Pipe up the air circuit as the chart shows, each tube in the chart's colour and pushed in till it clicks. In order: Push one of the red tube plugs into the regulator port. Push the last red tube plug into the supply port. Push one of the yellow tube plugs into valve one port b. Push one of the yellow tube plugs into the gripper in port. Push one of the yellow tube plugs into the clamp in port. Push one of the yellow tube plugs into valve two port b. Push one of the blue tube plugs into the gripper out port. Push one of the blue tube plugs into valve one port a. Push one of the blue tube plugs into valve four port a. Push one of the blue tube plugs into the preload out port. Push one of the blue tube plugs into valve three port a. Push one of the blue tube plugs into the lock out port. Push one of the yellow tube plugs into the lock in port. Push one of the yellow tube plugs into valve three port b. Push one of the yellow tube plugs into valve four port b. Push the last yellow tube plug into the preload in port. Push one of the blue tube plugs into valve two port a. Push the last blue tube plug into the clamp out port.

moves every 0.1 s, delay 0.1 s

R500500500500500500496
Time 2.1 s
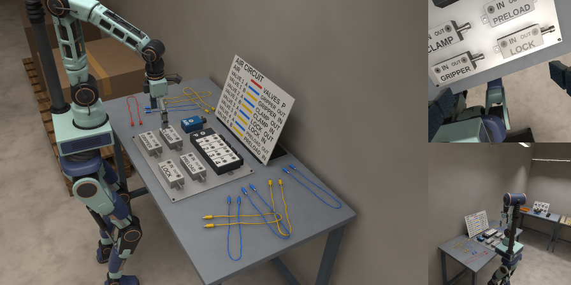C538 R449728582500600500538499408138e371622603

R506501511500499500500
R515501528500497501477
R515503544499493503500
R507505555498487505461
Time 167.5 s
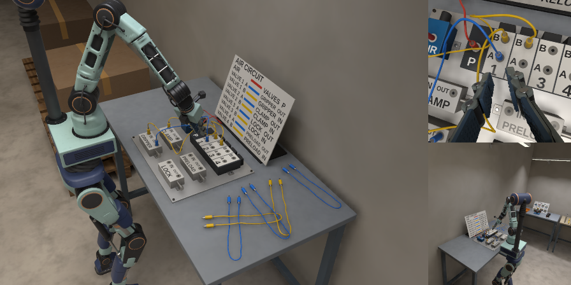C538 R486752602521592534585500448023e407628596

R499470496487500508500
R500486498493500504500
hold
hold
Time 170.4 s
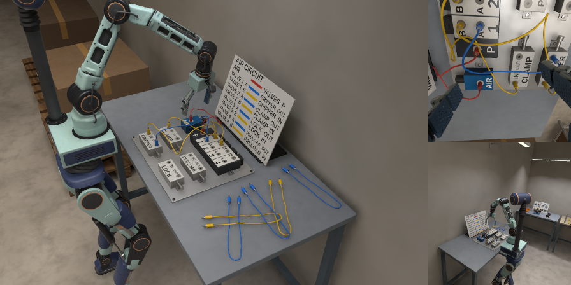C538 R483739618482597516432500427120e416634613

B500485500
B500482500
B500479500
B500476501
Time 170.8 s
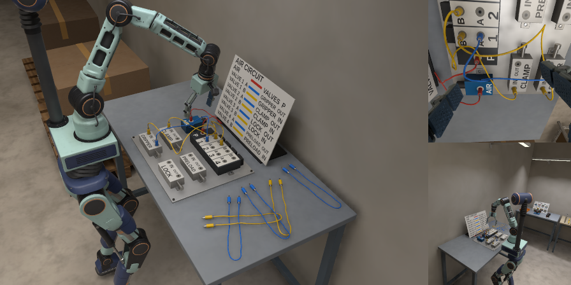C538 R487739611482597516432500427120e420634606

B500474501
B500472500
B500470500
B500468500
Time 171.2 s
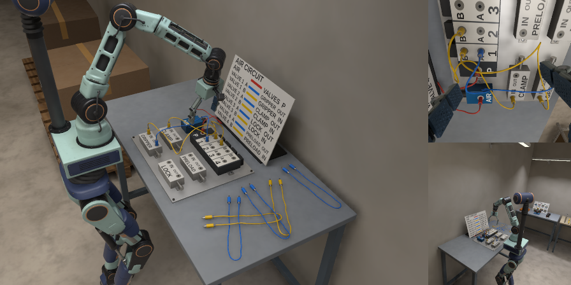C538 R493739600482597516432500427120e425634596

B500466501
B500465501
B500464500
B500463500
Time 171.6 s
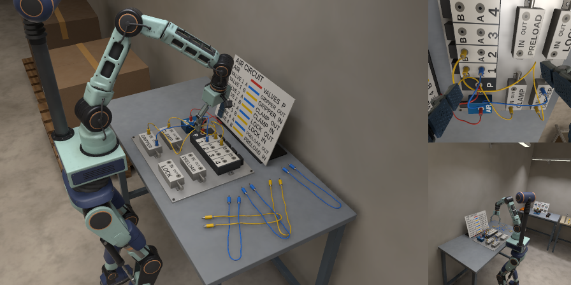C538 R500739587482597516432500427120e433634582

B500461500
B500460501
B500461501
B501461501
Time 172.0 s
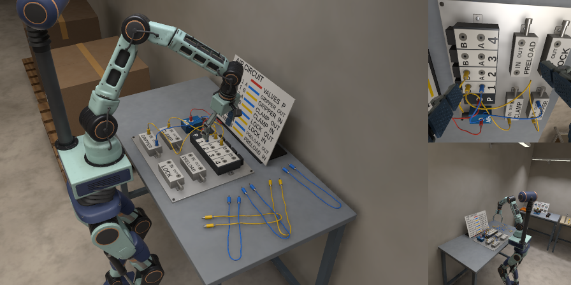C538 R508739572482597516432500427120e441634568

B501460500
B500460500
B500461500
B500462501
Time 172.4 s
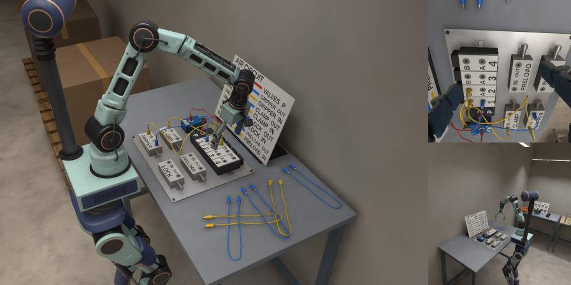C538 R516739557482597516432500427120e449634553

B500463501
B500464500
B500464500
B500465500
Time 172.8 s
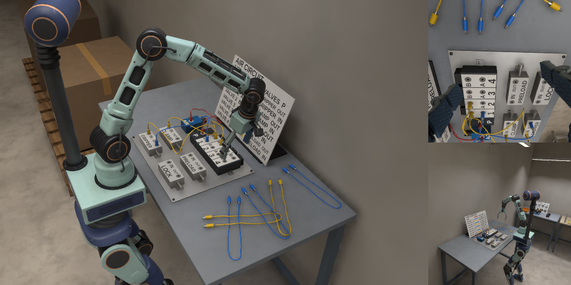C538 R524739543482597516432500426120e457634539

B500468500
B500470500
B500472501
B500475501
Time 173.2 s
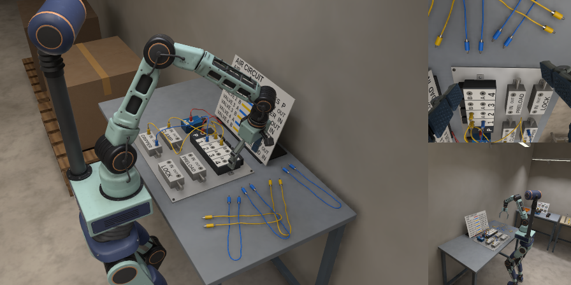C538 R531739532482597516432500426120e463634527

B500477500
B500479500
B500481500
B500484500
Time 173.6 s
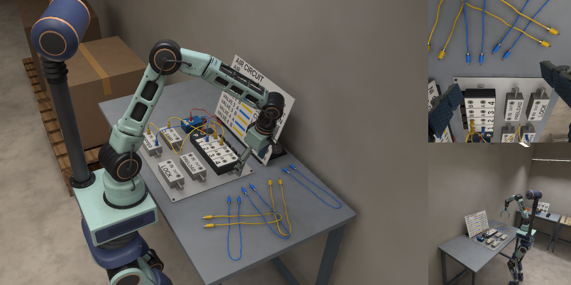C538 R534739525482597516432500426120e468634519

B500487500
B500490500
B500492500
hold
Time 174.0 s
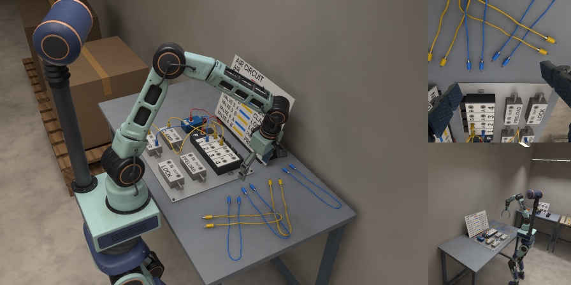C538 R537739520482597516432500426120e470634515

hold
hold
R491518496
R482535492500502501460
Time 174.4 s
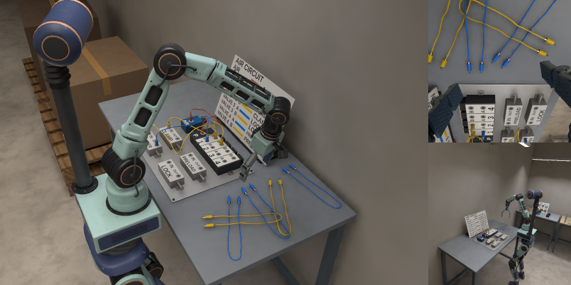C538 R537739519482597516432500426120e470634515

R479542491503511503500
R482539493506522504460
R486535494508530506460
R490529496510534506460
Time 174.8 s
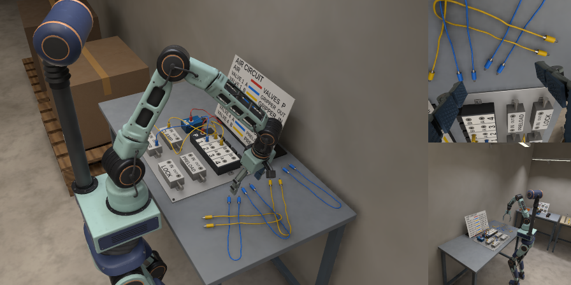C538 R529757516482595526418500443095e475636513

R493527497511536504460
R495527498512535503460
R497527499510529501471
R499527499507522500500
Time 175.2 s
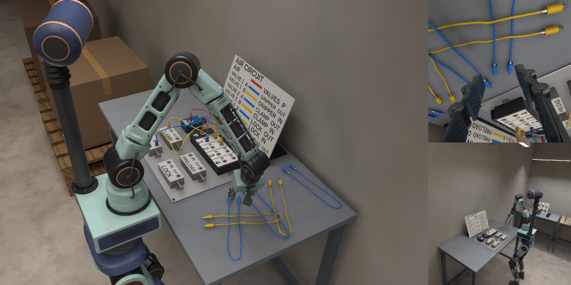C538 R526769515495588548400499491037e482639507

R500517500504512500500
R500505500
R500500500500501500500
hold
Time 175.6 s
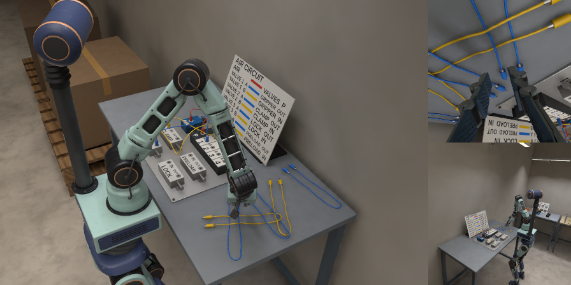C538 R526775515503585553400500506030e485641505

hold
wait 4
R500499499
hold
R500500500
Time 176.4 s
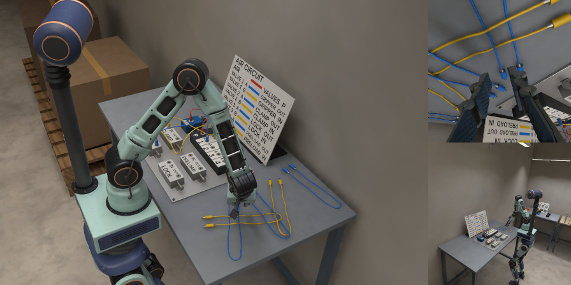C538 R526774515503585552400500506030e485641505

hold
R500503506503500500500
R501506516508500499500e513511500
R502511522513500499497
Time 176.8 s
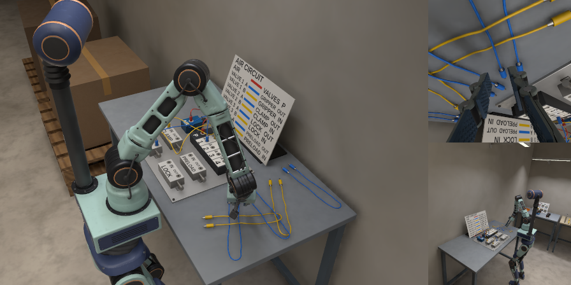C538 R526776518503582557400500506030e487643505

R501514524516500499500
R502517522516500498500
R502519520514500498500
R501519516510501499500
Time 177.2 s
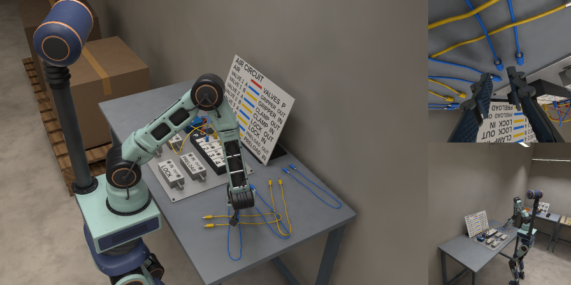C538 R527783528504568574400500506027e500655501

R500517510
R500513505501500500500
R500510502
R500506500
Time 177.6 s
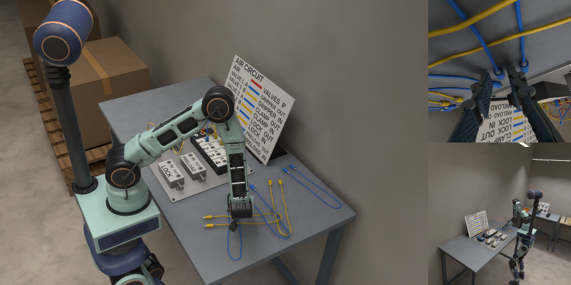C538 R527789531505564577400500506027e505661500

hold
R500504500
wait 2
R500504500499500501490
R500504500499500501490
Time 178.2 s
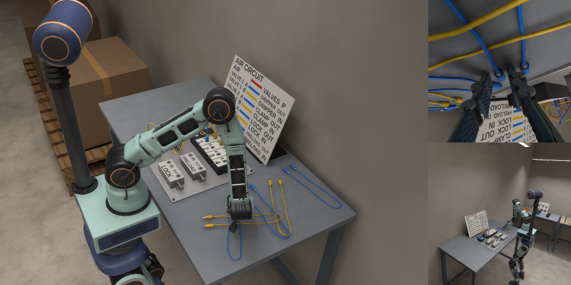C538 R527789531505564577400500506027e505662500

R500504500499500500490
R497503499499500501481
hold
hold
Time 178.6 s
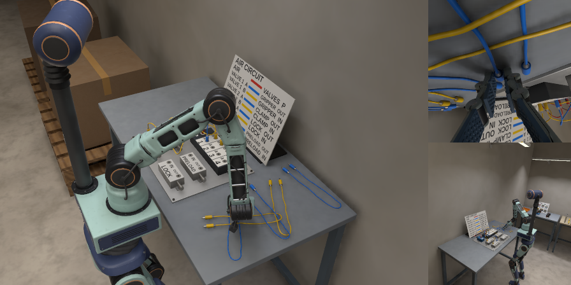C538 R527789531505564577400500506014e505662500

hold
hold
R498492500498499501500
R498471501497499501500
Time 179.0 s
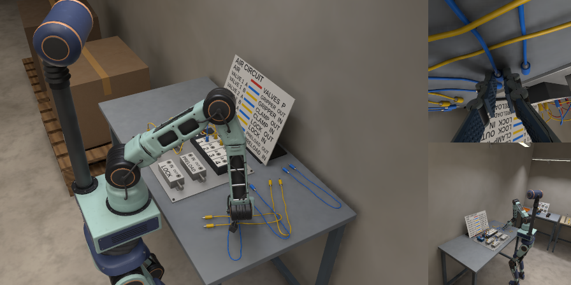C538 R527788530504564576400500506013e504661500

R497452506492495500500
R494444510485489500500
R492446515478484500500
R490450520474481498500
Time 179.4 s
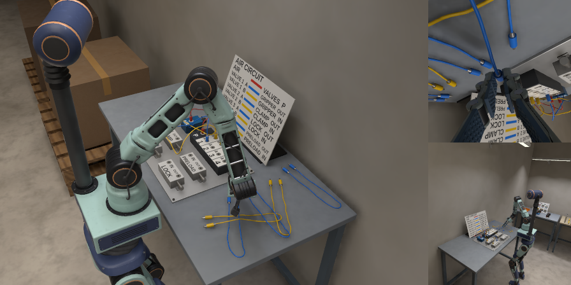C538 R524766534495579561400500492013e480639508

R489456524473480496500
R488460527472480494500
R487465531471479491500
R486470535472479489500
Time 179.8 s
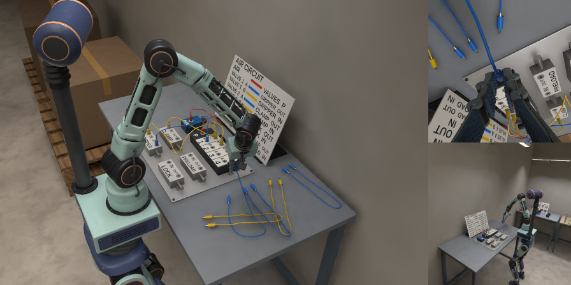C538 R519748546491597522407500463013e456629515

R486477538473479486500e469499523
R485484541474479484500
R483491545475479482500
R483499547478480481500
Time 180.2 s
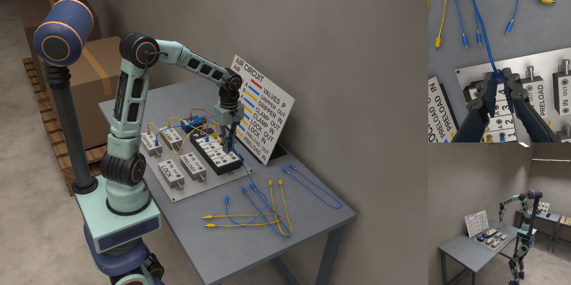C538 R512741564513598484423500436013e444630526

R485511546481481481500
R487524544483482480500
R491537536486483482500
R498545522490488486500
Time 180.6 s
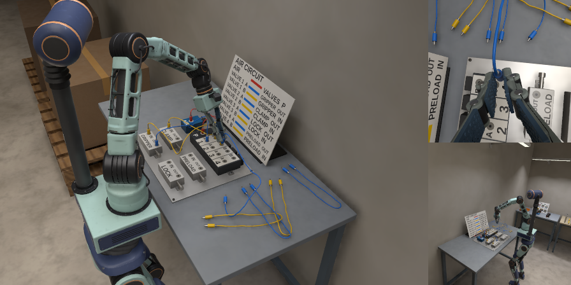C538 R507750582546583467442499418013e432641547

R506546509495492491500
R510541500
R509528495
R505512496
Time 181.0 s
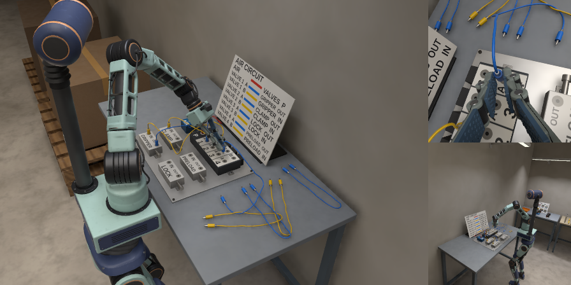C538 R510766584555577467448500414013e429652559

hold
hold
R500500499
hold
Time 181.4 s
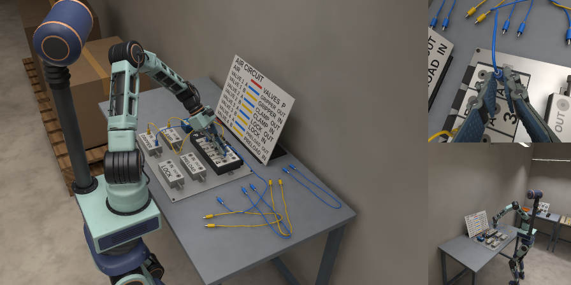C538 R510767584554577467448500414013e430652559

hold
hold
hold
hold
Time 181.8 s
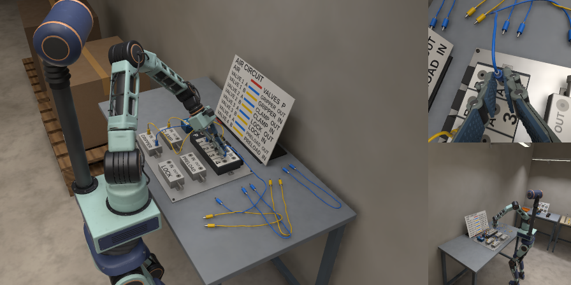C538 R510767584554577467448500414013e430652559

hold
hold
hold
hold
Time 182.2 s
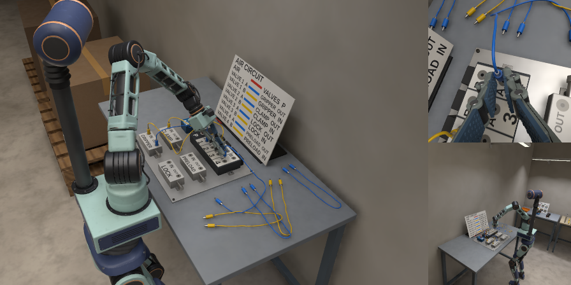C538 R510767584554577467448500414013e430652559

hold
R500504499
R500507498
R500508499
R500507500
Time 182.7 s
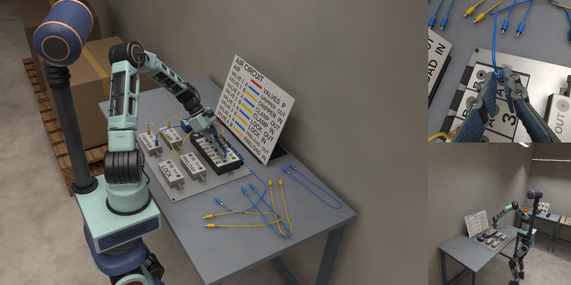C538 R510769583554577467448500415013e430653560

R500507500
R500507500
R499507500
R499507501
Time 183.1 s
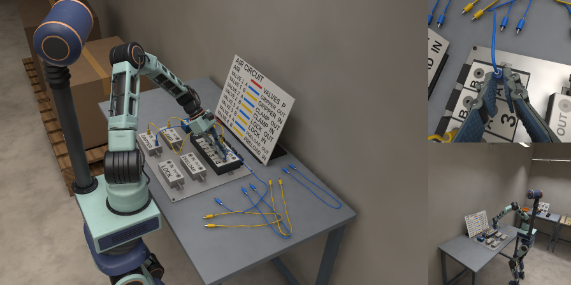C538 R510772583554577467448500415013e430655562

R499508501
R499508501
R498508501
R498509501
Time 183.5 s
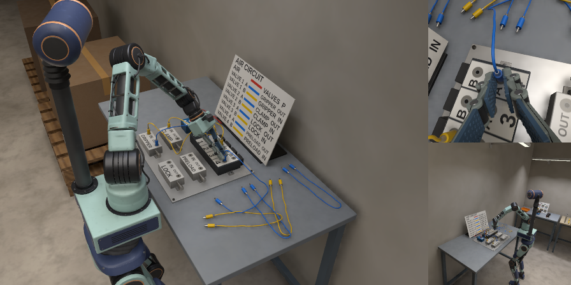C538 R510773583555576467448500415013e429656563

R498510501
R498509501
R499507500
R500507500
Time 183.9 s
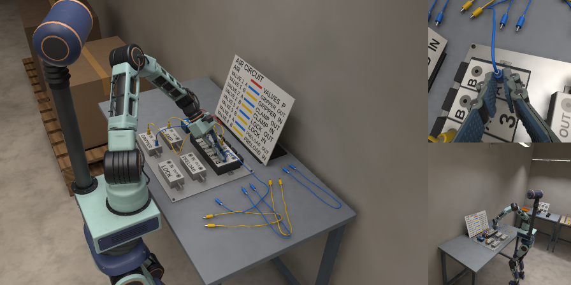C538 R510774583555576467448500415013e429657564

hold
R500506500
R500504500
R500501500
R500499500500500501500
